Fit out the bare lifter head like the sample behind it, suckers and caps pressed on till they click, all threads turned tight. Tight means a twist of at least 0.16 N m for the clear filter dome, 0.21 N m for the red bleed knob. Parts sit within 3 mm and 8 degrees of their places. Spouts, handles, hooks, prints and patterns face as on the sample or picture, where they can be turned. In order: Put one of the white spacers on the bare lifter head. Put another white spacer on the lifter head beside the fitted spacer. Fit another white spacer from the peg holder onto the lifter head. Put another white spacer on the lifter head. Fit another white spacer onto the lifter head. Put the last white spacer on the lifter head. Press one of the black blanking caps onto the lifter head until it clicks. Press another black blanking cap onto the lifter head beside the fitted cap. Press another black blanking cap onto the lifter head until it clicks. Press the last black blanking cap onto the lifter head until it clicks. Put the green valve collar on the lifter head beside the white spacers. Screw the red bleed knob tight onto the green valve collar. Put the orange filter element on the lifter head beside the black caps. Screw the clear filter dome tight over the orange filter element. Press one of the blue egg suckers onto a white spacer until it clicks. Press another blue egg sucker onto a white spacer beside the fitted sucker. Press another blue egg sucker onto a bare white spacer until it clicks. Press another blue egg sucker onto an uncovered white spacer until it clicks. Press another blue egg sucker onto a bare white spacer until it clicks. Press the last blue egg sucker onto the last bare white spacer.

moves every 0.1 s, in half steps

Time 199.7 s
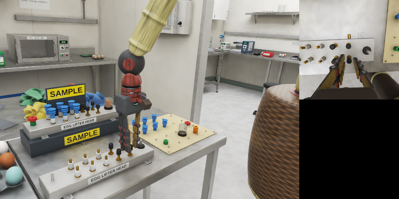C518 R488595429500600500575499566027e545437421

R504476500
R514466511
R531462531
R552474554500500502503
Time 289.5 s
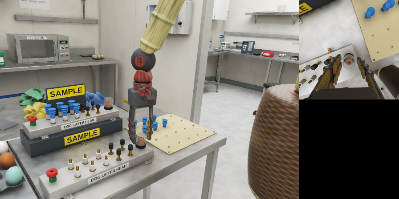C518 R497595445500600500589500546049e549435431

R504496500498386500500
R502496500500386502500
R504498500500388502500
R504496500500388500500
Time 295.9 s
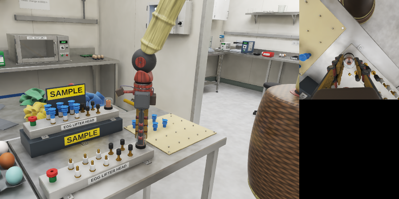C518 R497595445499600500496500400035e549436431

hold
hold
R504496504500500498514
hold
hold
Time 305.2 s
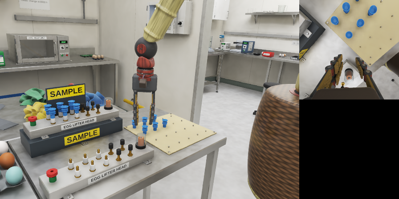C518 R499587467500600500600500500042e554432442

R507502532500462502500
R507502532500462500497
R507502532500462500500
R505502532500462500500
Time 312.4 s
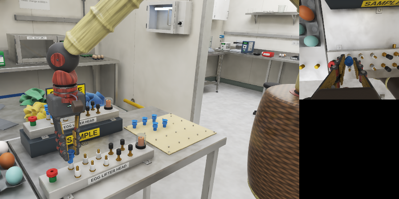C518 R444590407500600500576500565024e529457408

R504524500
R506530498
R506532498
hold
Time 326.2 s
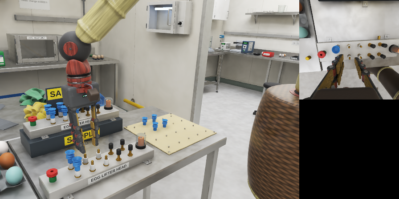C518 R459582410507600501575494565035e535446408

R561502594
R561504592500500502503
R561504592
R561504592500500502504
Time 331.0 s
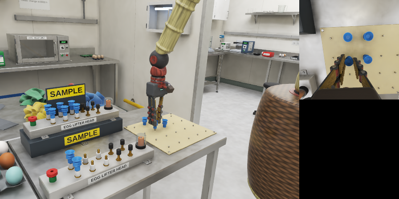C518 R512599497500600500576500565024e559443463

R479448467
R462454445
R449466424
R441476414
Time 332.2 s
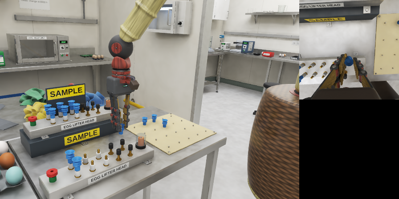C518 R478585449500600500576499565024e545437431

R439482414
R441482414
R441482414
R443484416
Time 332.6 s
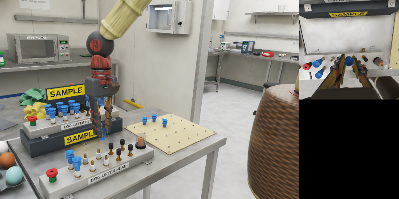C518 R463582429500600500576500565024e540440421

R449488422
R456498436
R468508451
R483512471
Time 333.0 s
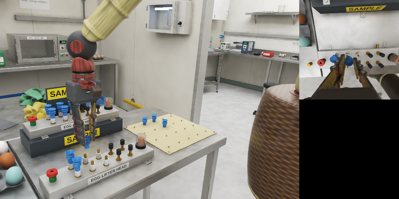C518 R455582417500600500576500565024e536445413

R494512488
hold
R504498500500500500500
hold
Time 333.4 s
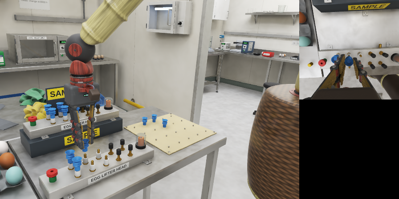C518 R454584415500600500576500565024e535447412

hold
R502506498
R502514500
R504518500
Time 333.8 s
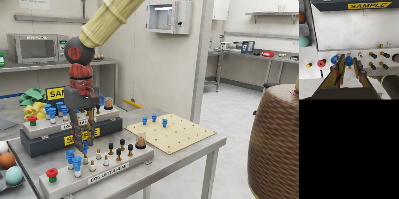C518 R453587415500600500576500565024e534448412

R504514500
R504510500
R504508500
R504514500
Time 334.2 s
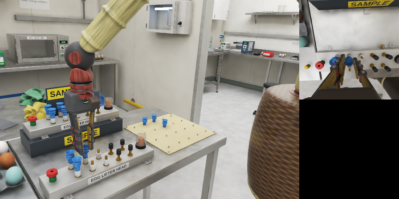C518 R454590415500600500576500565024e533451412

R504520500
R504526498
R504532498
hold
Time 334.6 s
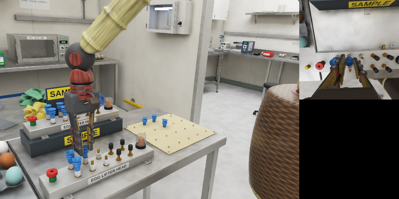C518 R453590415499600500576501565025e532453412

R508532500
R508528500
hold
R508524500
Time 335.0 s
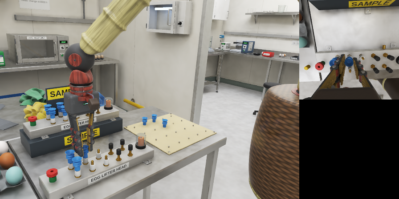C518 R453591415500600500576500565024e532453412

R508516500
R508506500
R508498500
R508492500
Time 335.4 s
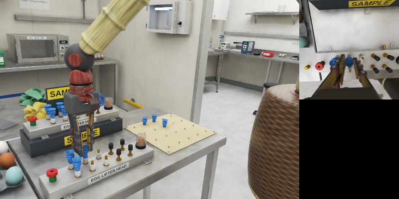C518 R453591415500600500576500565024e532452412

hold
hold
R508492500500500500511
hold
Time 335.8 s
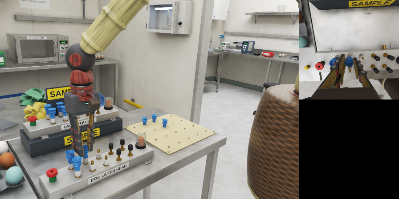C518 R453591415499600499576501565024e533451413

hold
hold
hold
hold
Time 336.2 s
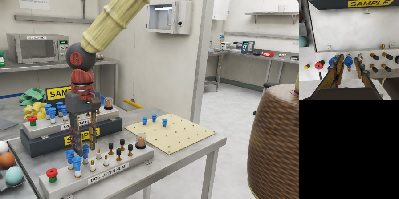C518 R454590415500600500576501565036e533450413

R502496498
hold
R502490500
R502476500
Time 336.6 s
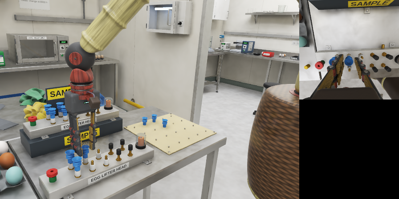C518 R454589415500600500576500565035e533451412

R508464512
R521458533
R534466559
R543482584
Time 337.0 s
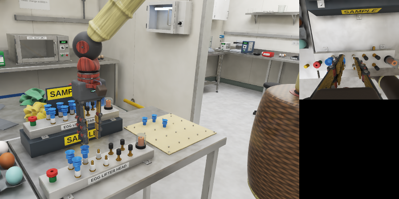C518 R458583424500600500576500565035e537444416

R548496598
R550504600
R552504598502500500503
R552506598
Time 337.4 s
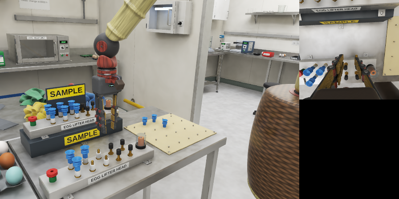C518 R468584445500600500576500565035e541441428

R552504598502500500504
R552504600
R552506600
R550504600
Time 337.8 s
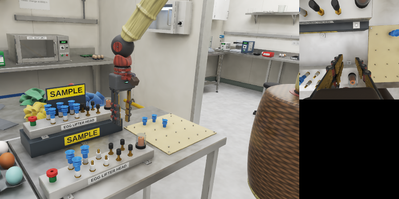C518 R479586467500600500576500565039e546440440

R550504600
R550504598
R550506598
R550506598
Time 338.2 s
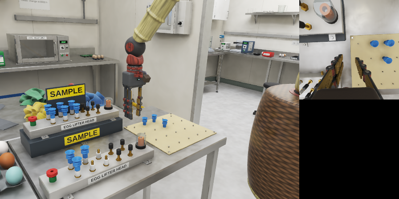C518 R489588488500600500576500565039e551441452

R550506598500500500500
R549508594
R543512582
R534518563
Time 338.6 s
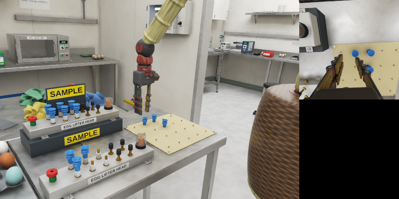C518 R498591507500600499576501565039e556444464

R522520541
R513518521
R506512508
hold
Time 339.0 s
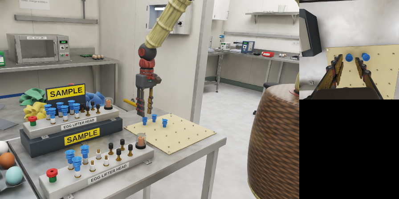C518 R500595512500600500576500566039e556448468

hold
hold
hold
R504506500
R504516500
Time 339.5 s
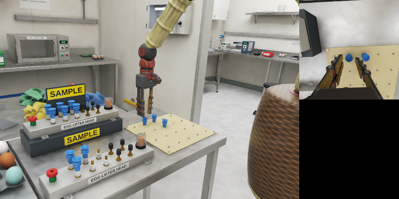C518 R500595512500600500576500565039e556448468

R504530498
R504534498
R504526498
R502510500
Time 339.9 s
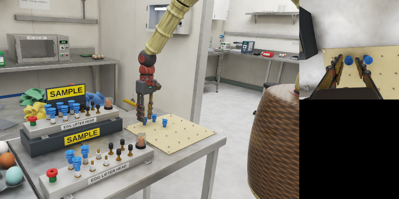C518 R501602512500600500576500565039e555453469

hold
hold
hold
R502496500500500500461
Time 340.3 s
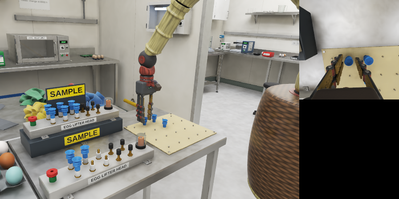C518 R501603512500600500576500565039e555453469

hold
hold
hold
hold
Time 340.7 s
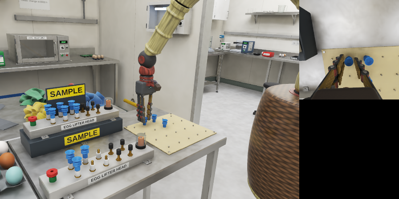C518 R500603512500600500576500565028e554453469

hold
hold
hold
hold
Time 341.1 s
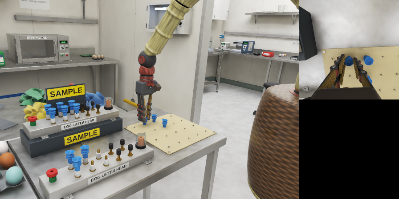C518 R500603512500600500576500565025e555453469

hold
hold
hold
R504484500
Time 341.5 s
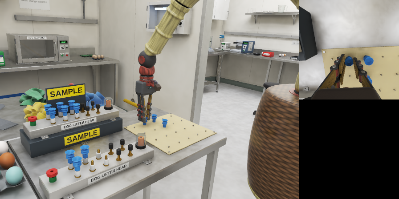C518 R500603512500600500576500565024e555453469

R502470496
R497448486
R491438468
R480442439
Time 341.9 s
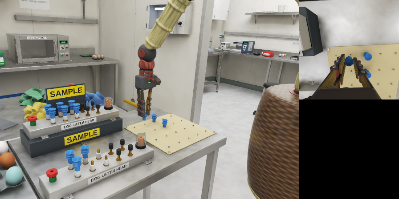C518 R499594509500600500576500565024e556446466

R471458413
R466472401
R466480399
R466486401
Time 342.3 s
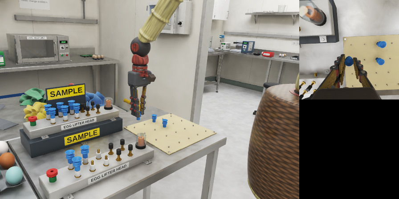C518 R492588489500600501576499566024e553440454

R466486401
R466486399
R466486399
R466486399
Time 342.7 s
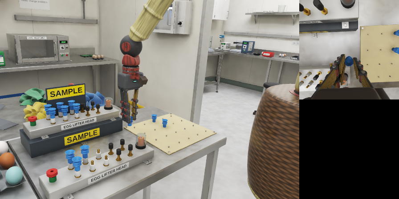C518 R484585467500600501576500565024e549437441

R468486399
R466486399
R466486401
R466486401
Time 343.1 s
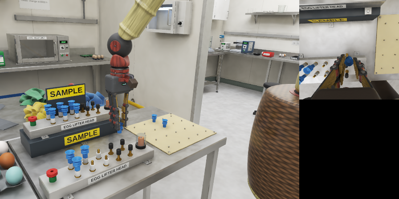C518 R477584448500600500576500565024e545436429

R468486399
R466486399500500500500
R466486399
R468488403
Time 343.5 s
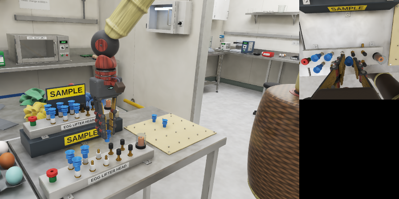C518 R468581424500600501576499565024e542437417

R469494411
R477502427
R484510443
R491512468
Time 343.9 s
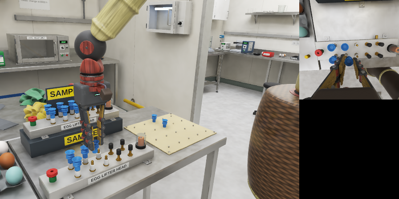C518 R462582408500600501576499565024e539440408

R497512486
R500506496
hold
hold
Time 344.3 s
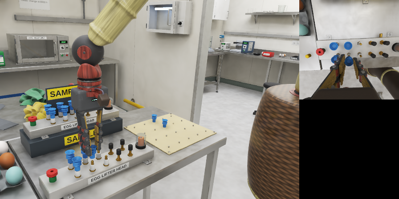C518 R461584406500600500576500565024e538442407

hold
R502504498
R502512498
R504516498
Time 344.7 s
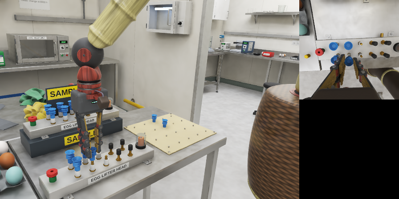C518 R461587406500600500576500565024e537444407

R504514500
R504512500
R504510500
R504514500
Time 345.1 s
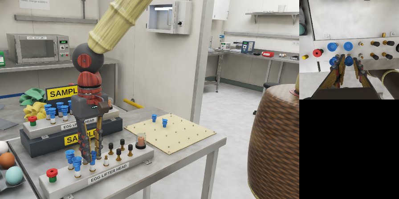C518 R461589406500600500576500565024e536446407

R504518500
R504524500
R504530500
R504530498
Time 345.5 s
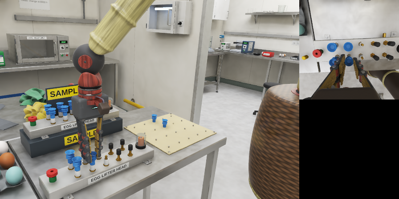C518 R461590406499600500576500565025e535447407

hold
hold
hold
R504514498
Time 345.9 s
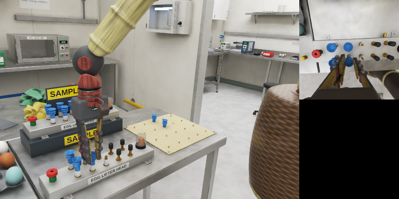C518 R461591406500600500576500565024e535448407

R504504498
R504496498
R504490498
hold
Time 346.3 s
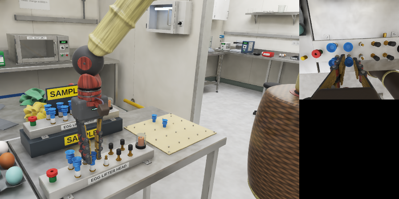C518 R461591406500600500576500565024e536447407

hold
R504490498500500500511
hold
hold
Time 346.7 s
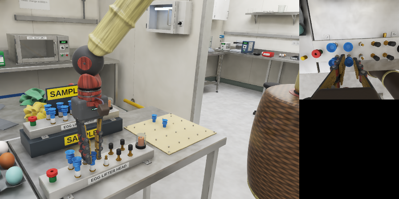C518 R461591406500600500576500566027e536447407

hold
hold
hold
R502490500
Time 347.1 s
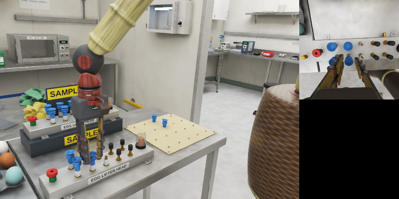C518 R462590406500600500576500566036e536446407

R502476500
R510462510
R523456531
R540466556
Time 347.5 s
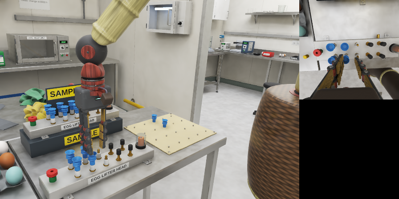C518 R463584409500600500576500565035e539441409

R551482578
R561496592
R560502596
R561504594500500500503
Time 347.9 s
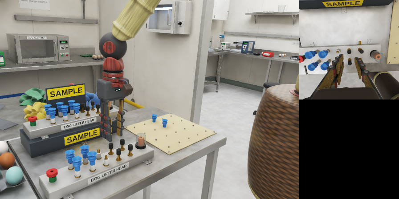C518 R474583427500600500576500565035e544435419

R563506594
R563504594
R563504594
R561504594502500500505
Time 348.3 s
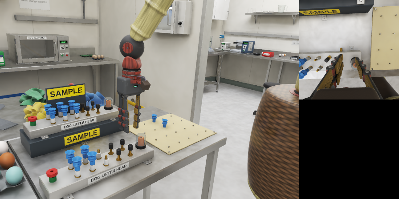C518 R487585447500600499575501566039e550432431

R563504592
R563504592
R563504594
R561504594
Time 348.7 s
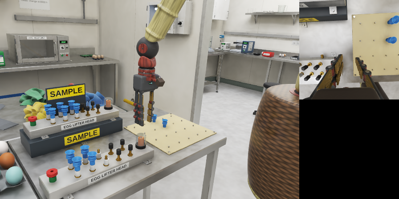C518 R500586467499600500575501566041e556432443

R561504594
R563506594
R563506594
R561506592
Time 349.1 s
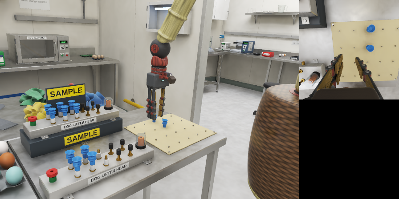C518 R514588490499600500575501566041e562432455

R557506588
R549512578
R540518562
R528522541
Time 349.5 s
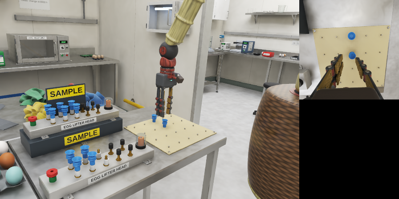C518 R523592506500600500575500566041e567436466

R515518521
R508512506
Re487510514
hold
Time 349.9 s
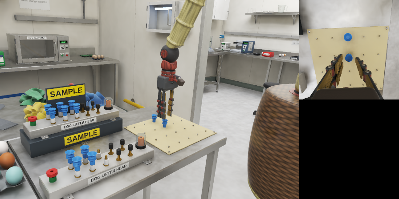C518 R525595508500600500575500566041e567438468

hold
hold
R502506500
R502516498
R502530498
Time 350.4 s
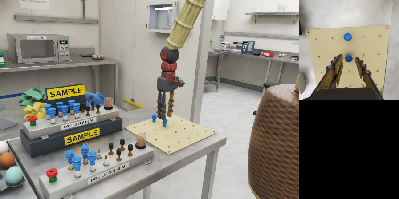C518 R525597507500600500575500566041e566439469

R502534500
R504526498
R502510498
hold
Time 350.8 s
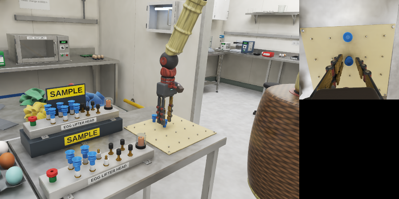C518 R524603508500600500575500566041e565444470

hold
R504496500500500500460
hold
hold
